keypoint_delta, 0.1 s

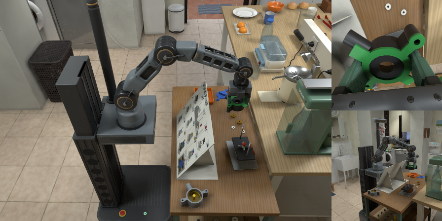R 308 842 940, 1 100 0, 100 -1 -10, 71. Base. Camera 1964, -3 69 73, 100 4 0

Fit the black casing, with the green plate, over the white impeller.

R512507441513500466487500532 B500500500
